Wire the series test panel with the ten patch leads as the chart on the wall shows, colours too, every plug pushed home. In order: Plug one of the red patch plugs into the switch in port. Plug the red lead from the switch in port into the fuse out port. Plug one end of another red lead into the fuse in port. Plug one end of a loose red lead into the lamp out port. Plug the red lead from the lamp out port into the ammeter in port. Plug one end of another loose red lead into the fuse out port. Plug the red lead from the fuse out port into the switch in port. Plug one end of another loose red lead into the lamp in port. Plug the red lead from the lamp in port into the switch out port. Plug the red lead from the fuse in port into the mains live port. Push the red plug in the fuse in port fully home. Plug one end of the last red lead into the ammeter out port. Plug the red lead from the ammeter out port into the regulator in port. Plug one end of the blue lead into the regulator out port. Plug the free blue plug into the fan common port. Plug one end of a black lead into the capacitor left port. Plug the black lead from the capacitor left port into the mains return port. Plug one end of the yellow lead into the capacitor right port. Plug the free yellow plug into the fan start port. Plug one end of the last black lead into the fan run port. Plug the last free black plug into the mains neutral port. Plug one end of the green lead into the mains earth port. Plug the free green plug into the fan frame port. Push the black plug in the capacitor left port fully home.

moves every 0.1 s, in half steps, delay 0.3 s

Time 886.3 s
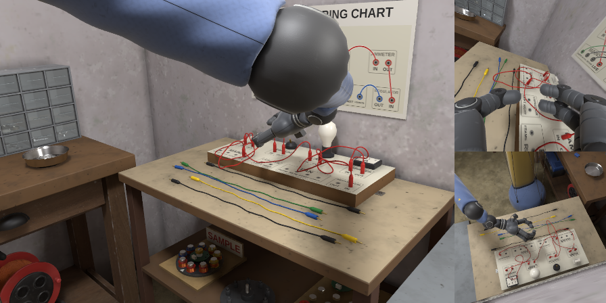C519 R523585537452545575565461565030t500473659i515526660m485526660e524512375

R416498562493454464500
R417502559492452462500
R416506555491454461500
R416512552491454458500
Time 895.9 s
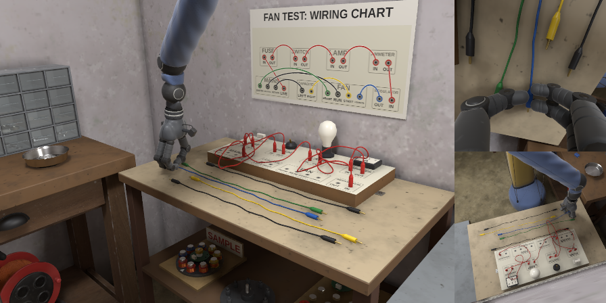C519 R452620564493599508444503417002t500486659i515510660m485512660e498471477

R514476433524560488500
R520482434525560489500
R526484434526560491500e534516448
R531484437526558494500
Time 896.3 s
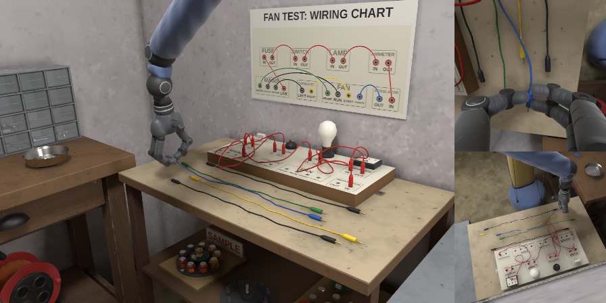C519 R455612552509597523417520448002t500486659i515510660m485512660e509469464

R536486441529558497500
R543486443530560498500
R550486445531560500500e525528445
R557486450533558501500e523524444
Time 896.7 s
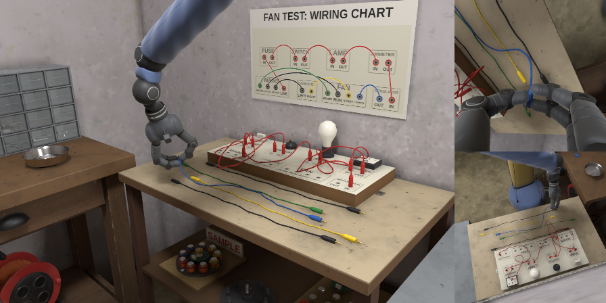C519 R463609538527590535405530496002t500486659i515510660m485512661e516473452

R559486453532556504500e525524437
R563484457534556506500e522530432
R567484462535556507500e522528430
R571486464535554507500e519530426
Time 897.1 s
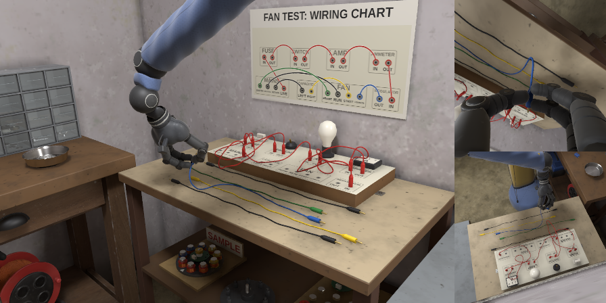C519 R476605527541581541413522545002t500486659i515510660m485512661e522479439

R575484468539554509500e520524421
R575484471542554509500e518522419
R574484477542552509500e518518419
R576484478543550511500e516508419
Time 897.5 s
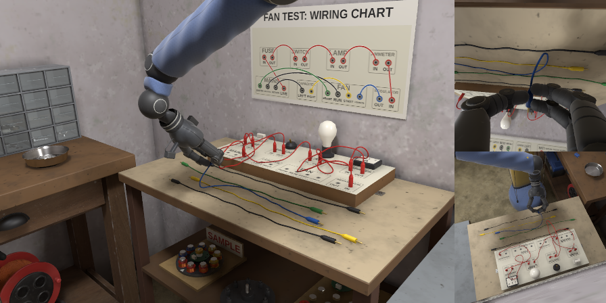C519 R493602519553574542440498580002t500486659i515510660m485512661e527484422

R574484480544548512500e515498422
R571484485546546514500i500486492m500484491e516486432
R569484489548544514500e512474443
R566484492550542513500e512466456
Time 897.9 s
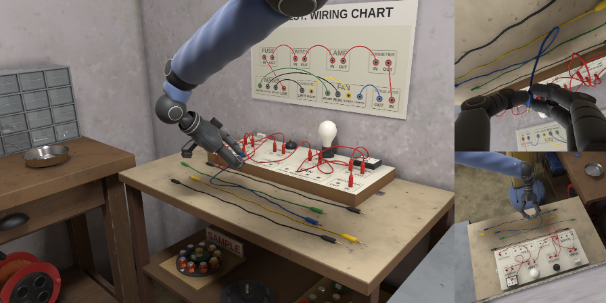C519 R511599514563566541477466591002t500486659i515510660m485512661e530488405

R565484493550538513500e510456471
R563486494552536512500e510454484
R560488494553534513500e509452495
R560490494554534515500e507458505
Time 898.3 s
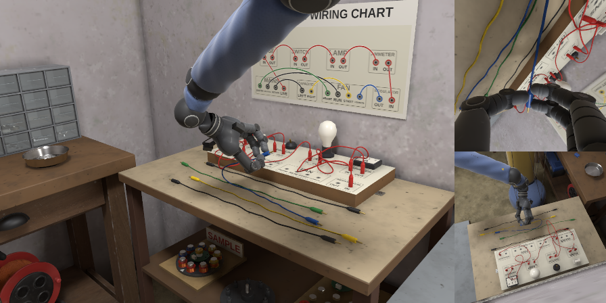C519 R527596512571558541511434574002t500486659i515510660m485512661e532485393

R558490498556532513500e505466512
R556494498556530513500
R553494498558526514500
R551496496558524514500e498514504
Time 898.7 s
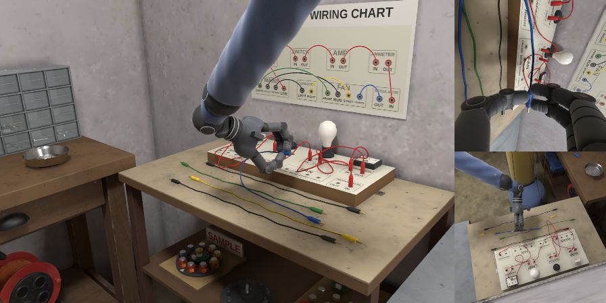C519 R542595511576549542536414535002t500486659i515510660m485512661e533479392

R550496497558524514500e493552482
R547502494561522514500e487572472
R545502494563520513500e486568486
R543502495563518513500e486556502
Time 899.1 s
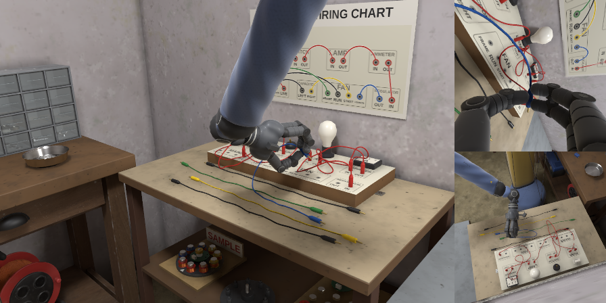C519 R554594510580540545550414487002t500486659i515510660m485512661e533483390

R541506499566516513500e484554503
R540510498567514514500e483558504
R536514496570512515500e480564504
R532516494567510514500e477568504
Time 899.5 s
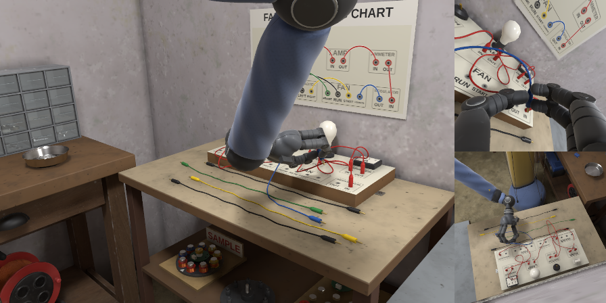C519 R565595509583528548554438442002t500486659i515510660m485511661e530495387

R525520495557506512500e471576493
R517522496547504510500e469574492
R510522497534502506500e473560496
R503520500521500503500e479546497
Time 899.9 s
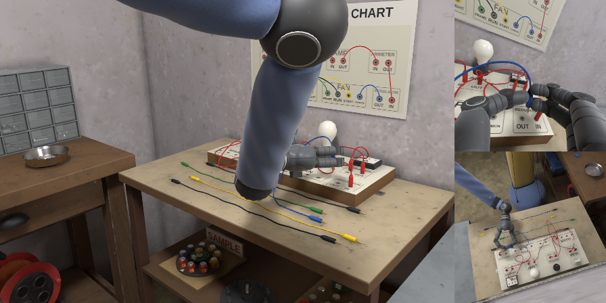C519 R573599508585514551553481417002t500486659i515510660m485511661e525509386

R500514500511500501500e483534496
R497508500506500500500e488526495
R497502500
hold
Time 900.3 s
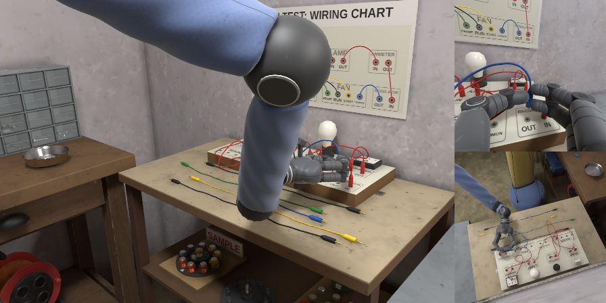C519 R576604508585508552553499415002t500486659i515509660m485511661e521519385

hold
hold
hold
hold
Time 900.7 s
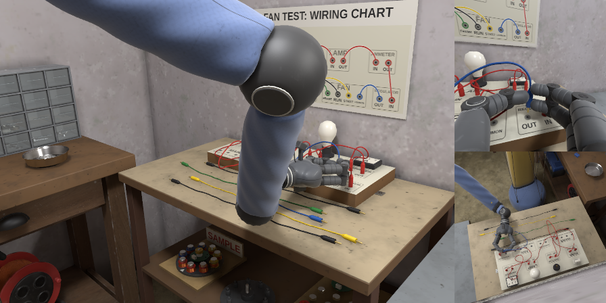C519 R576604508585508552553500415002t500486659i515509660m485511661e520520384

hold
R496494501
hold
hold
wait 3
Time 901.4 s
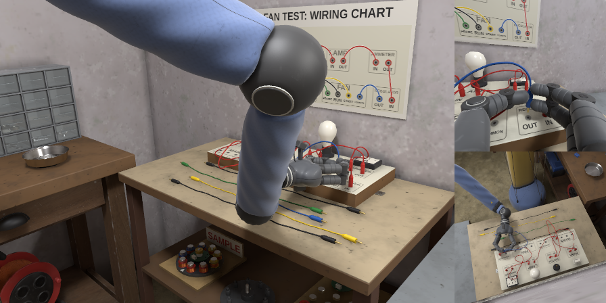C519 R575604508585508552553500415002t500486659i515509660m485511661e520520384

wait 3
Re491516489
Re485530476
Re482534473
R496496498e481532474
Re479532475
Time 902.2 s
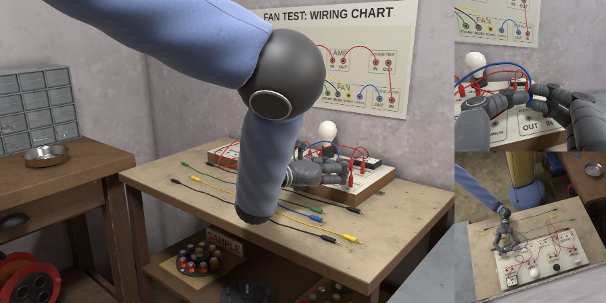C519 R575604508585508552552500415002t500486659i515509660m485511661e518523382

Re479534475
Re478534474
Re477534475
Re476534478
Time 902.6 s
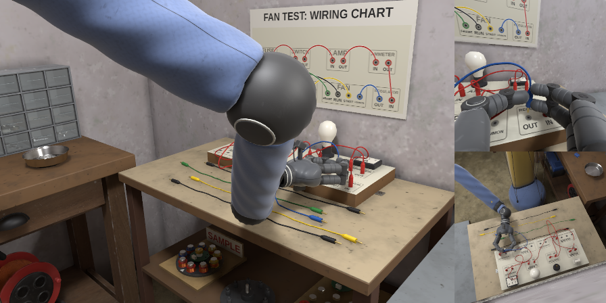C519 R575604508585508552552500415002t500486659i515509660m485511661e514530376

Re475534479
Re473534481
Re472534482
Re470534483
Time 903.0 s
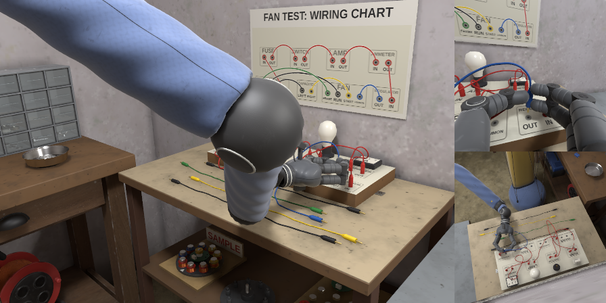C519 R575604508585508552552500415002t500486659i515509660m485511661e511535371

Re472534485
Re470534483
Re467536486
Re466536487
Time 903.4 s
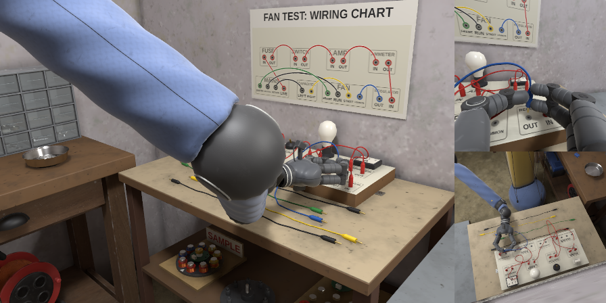C519 R575604508585508552552500415002t500486659i515509660m485511661e503544366

Re465536490
Re465534490
hold
hold
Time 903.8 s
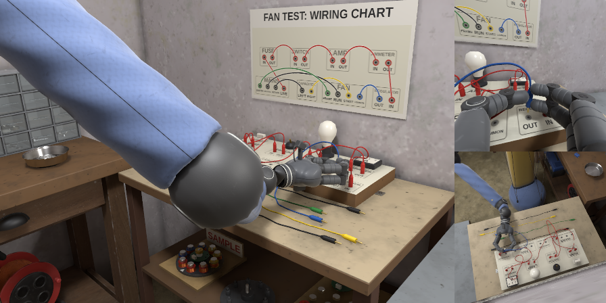C519 R575604508585508552552500415002t500486659i515509660m485511661e496552363

hold
hold
hold
hold
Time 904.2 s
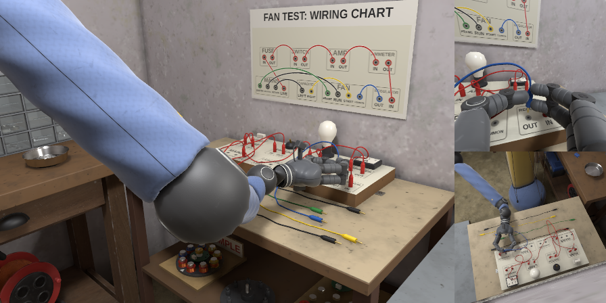C519 R575604508585508552553500415002t500486659i515509660m485511661e493554362

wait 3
Re482516497
Re464534494
Re456540495
Re455540496
Re452540499
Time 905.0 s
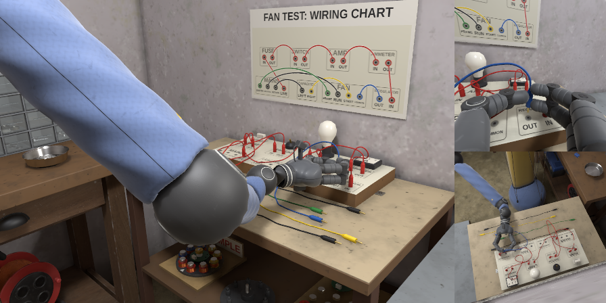C519 R575604508585508552553500415002t500486659i515509660m485511661e489558361

Re449540501
Re449540504
R496498498e447538505
Re445538509
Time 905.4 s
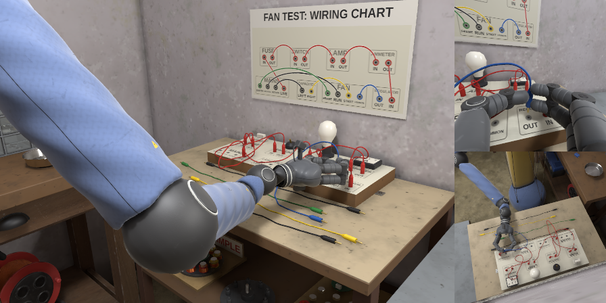C519 R575604508585508552552500415002t500486659i515509660m485511661e481564360

Re445538512
Re445536515
Re443536519
Re443534522
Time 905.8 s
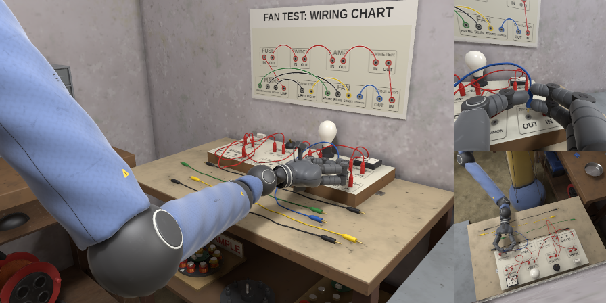C519 R575604508585508552553500415002t500486659i515509660m485511661e469573361

Re442532525
R497496500e442530528
Re442528530
Re464516522
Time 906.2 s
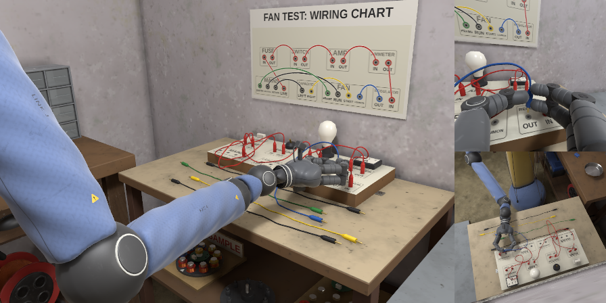C519 R575604508585508552553500415002t500486659i515509660m485511661e453583366

hold
hold
hold
hold
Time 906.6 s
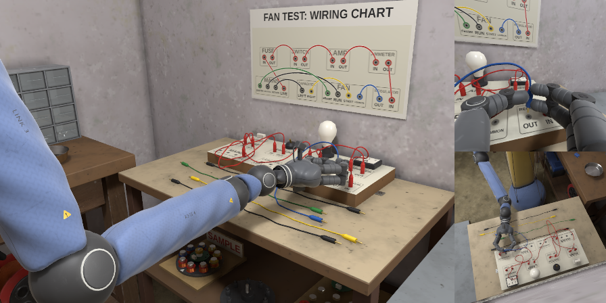C519 R575604508585508552552500415002t500486659i515509660m485511661e445587370

R497498500
R496502498
R496508495
R499510496
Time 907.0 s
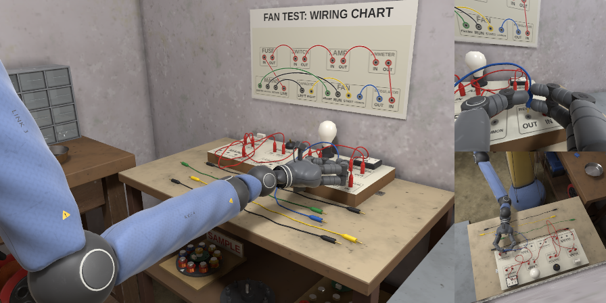C519 R575604508585508552552500415002t500486659i515509660m485511661e445587370

R500508500
R500504503
R501502502
R503502503
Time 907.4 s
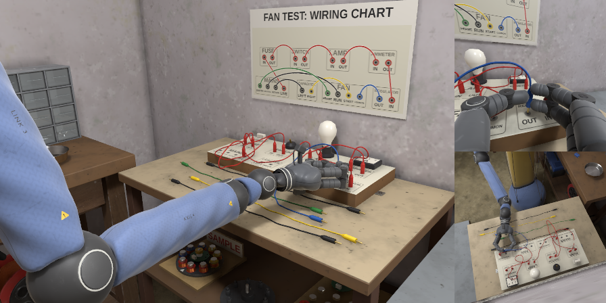C519 R575607507585507552552500415002t500486659i515509660m485511661e444587370

R503500503
R498500501
R496500498
R496502498
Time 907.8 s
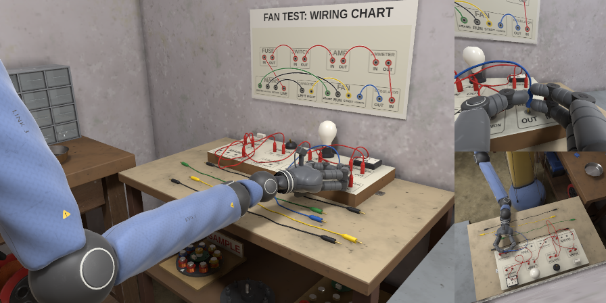C519 R576608508585507552552500415002t500486659i515509660m485511661e445587371

R497502500
hold
hold
hold
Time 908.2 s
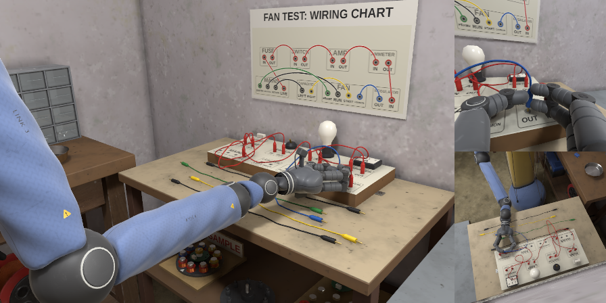C519 R576609508585507552552500415002t500486659i515509660m485511661e445587372

R497504500496500498500
R496508501493500498500
R496512501
R497512500
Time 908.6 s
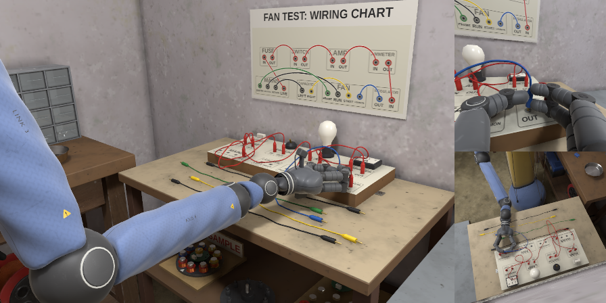C519 R576609508585507552552500415002t500486659i515509660m485511661e445587372

R496514498499498498500
R497518500
R497520500498500501500
R496516498
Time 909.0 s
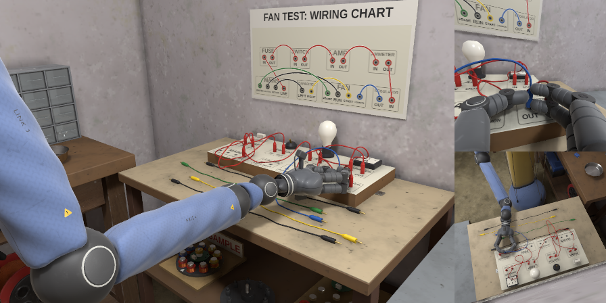C519 R576611508585508552552497415002t500486659i515509660m485511661e445587372

R496514498
hold
R496508498
R496502498
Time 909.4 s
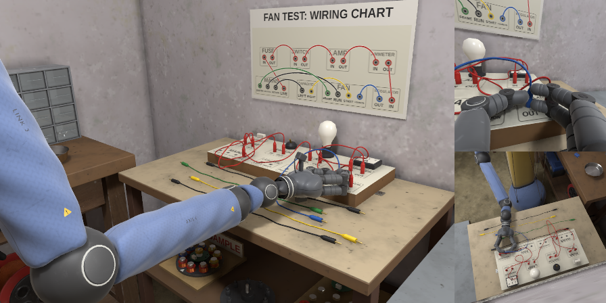C519 R576612508585508553553496415002t500486659i515509660m485511661e445587373

R496500498
hold
hold
Rt500516489i500488492m500486492
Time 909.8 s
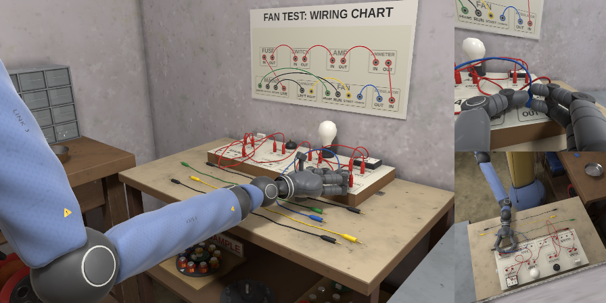C519 R576612509585508553553496415002t500486659i515509660m485511661e445587372

Rt500508494i500496496m500494496
Rt500498499i500505499m500503499
Rt500494500i500509500m500507499
Rt500494500i500509500m500508499
Rt500494500i500506501m500507500
Rt500498500m500506501
hold
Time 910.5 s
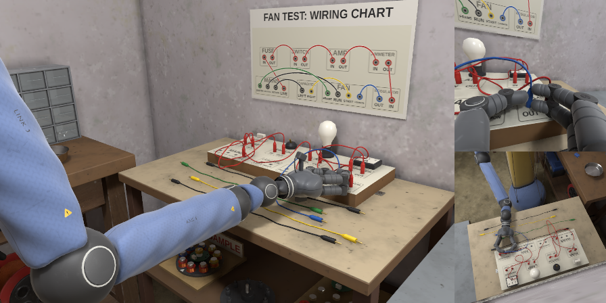C519 R576612509585508553553496415009t500483659i515515660m485514659e445587372

Rt500501500
Rm500502502
hold
hold
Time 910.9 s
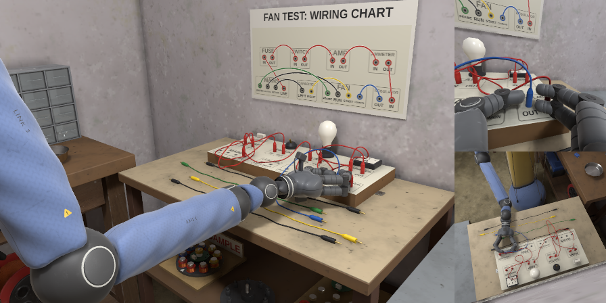C519 R576612508585508552553496415017t500480659i515519660m485520659e445587372

R489498493m500500501
R480496488
R465488480m500499500e487502472
R454476473498500501500t500495500i500504500m500504499e482502457
R450454469493500511500t500494500i500506500m500505499e486498449
R453434472487498519500t500496500i500504500m500503499e498490442
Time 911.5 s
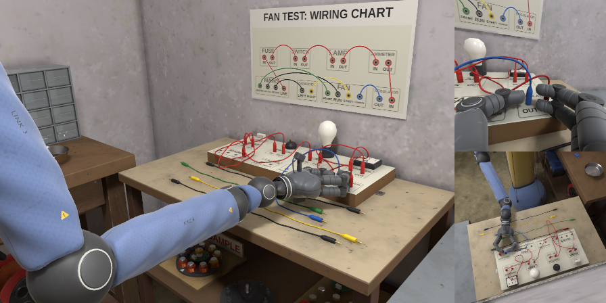C519 R574612507585509552553496415017t500480659i515519660m485520661e442588368

R468432475487484513500t500496500i500504500m500503500e529474423
R486442480493470501500e552458404
R503456482496458495500e550456411
R510468484495448494500e551452421
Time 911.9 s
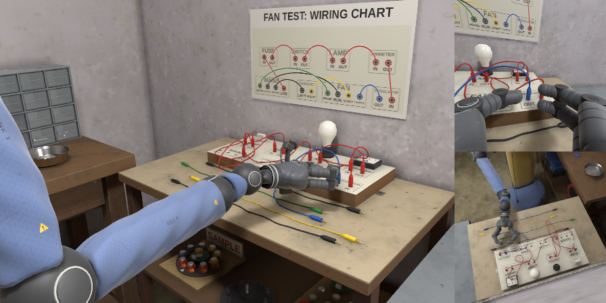C519 R563601500582520554555496417026t500475659i515523660m485524660e442585354

R513476484495444491500
R516478484495444488500
R519482482493442485500
R521486482492438481500
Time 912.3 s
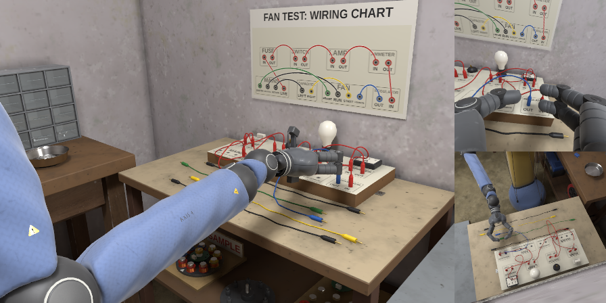C519 R564593497562520576578490439030t500473659i515525660m485526660e455574336

R523488481492438478500
R523490481492440472500
R520492480492444472500
R516492482492452475500
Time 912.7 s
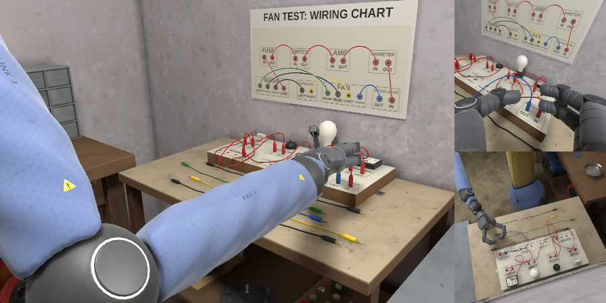C519 R567591495532518593593478472030t500473659i515525660m485526660e473559328

R514494483492458475500
R510496484492462475500
R508496485492466475500
R507496486492468475500
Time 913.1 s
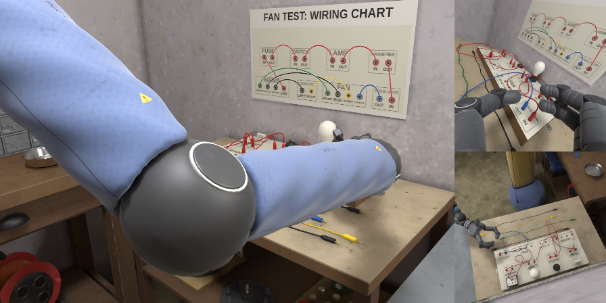C519 R570591491494521598589456515030t500473659i515525660m485526660e499536333

R504498486492470475500
R501500486489472475500
R500500487489472475500
R498498488488472473500
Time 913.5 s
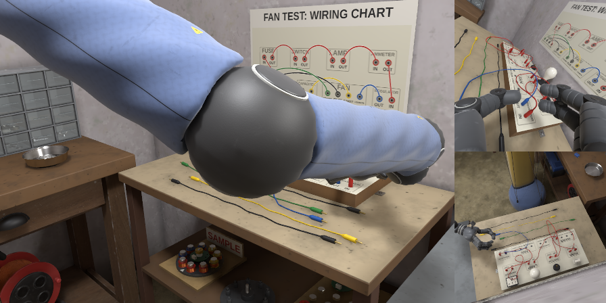C519 R572591488475528593572442537030t500473659i515525660m485526660e511523340

R497500490487470472500
R495502488487470472500
R493504488486470470500
R491506486483468467500
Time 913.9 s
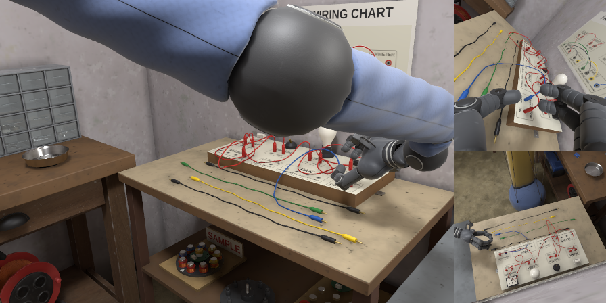C519 R572593485465539585553434553030t500473659i515525660m485526660e518514346

R488506486480466464500
R484508487477462460500
R481512487474458457500
R480514488470458455500e521454550
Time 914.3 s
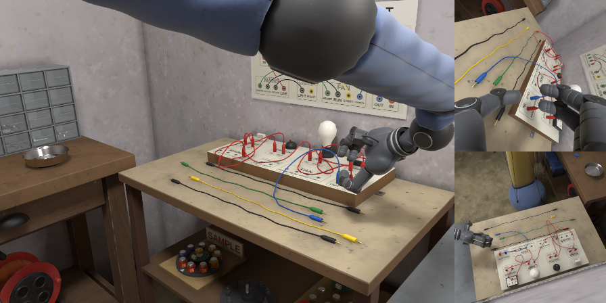C519 R571595482457558569519431570030t500473659i515525660m485526660e526500356

R477518488469458453500
R475518489467460455500
R474522491466462456500
R474528491464462454500
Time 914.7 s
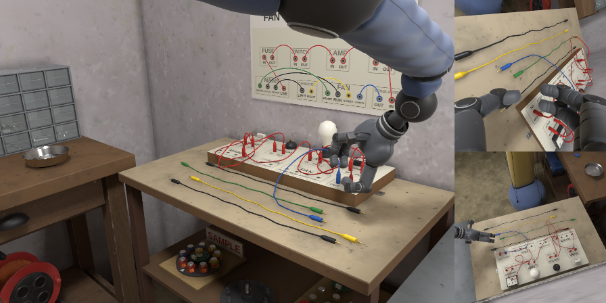C519 R568599478461580547480443580030t500473659i515525660m485526660e529492361

R475530492467466457500
R476528497472474466500
R482526497479482475500
R486524499486488483500
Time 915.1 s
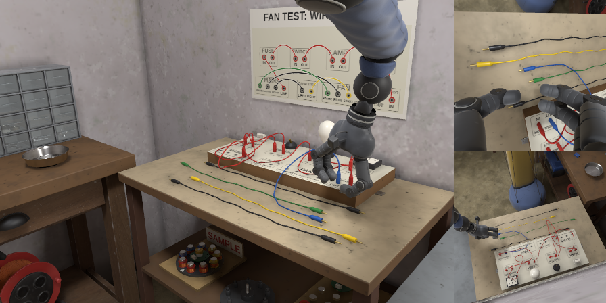C519 R564606474483597516442476578030t500473659i515525660m485526660e531487368

R492518499492492491500
R496510501
R496504501499498498500
R494502500
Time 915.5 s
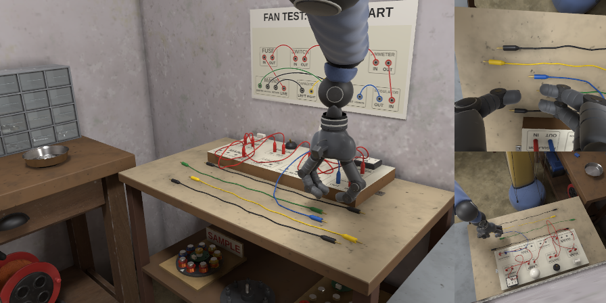C519 R561613473501600499427502569030t500473659i515525660m485526660e531488376

R496498501
hold
hold
R495500497
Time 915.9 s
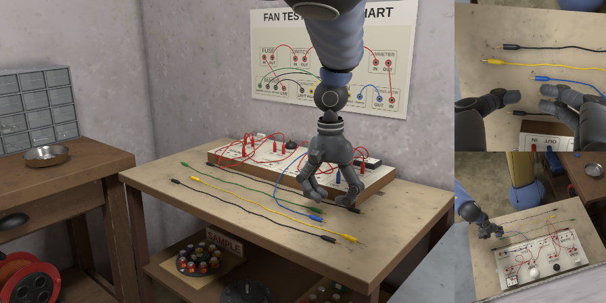C519 R561615473502600498426503568030t500473659i515525660m485526660e531489377

R484516484
R478534474500498500500e497510487
R483538480
R493530495502498499500
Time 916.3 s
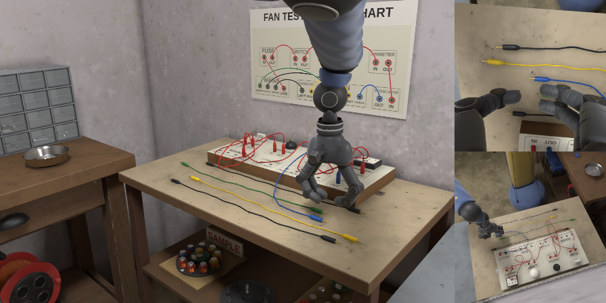C519 R560616471502600498426503568030t500473659i515525660m485526660e531489376

R496524498
R497518500
R497510500
R496504498
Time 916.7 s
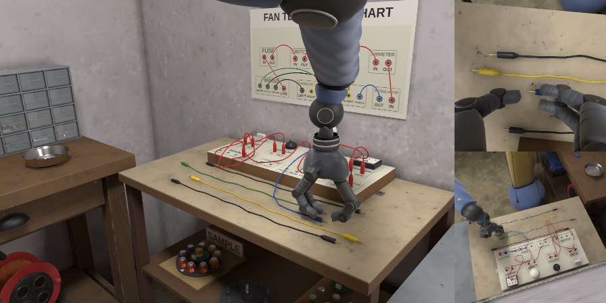C519 R558624469502600498425503566030t500473659i515525660m485526660e531491375

R493500495
R489498491
R484496484
R480496480
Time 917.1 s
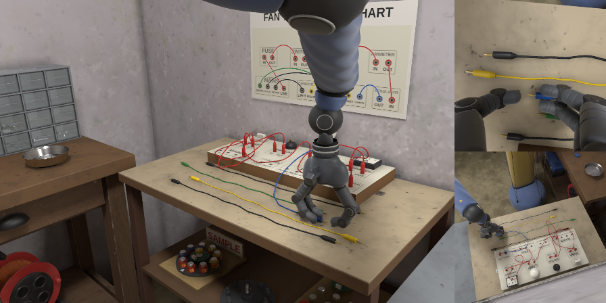C519 R558627469503600498425503567030t500473659i515525660m485526660e530493375

R486492486
R493486495
R496470501
R496458498499502498500t500501500i500499500m500499500
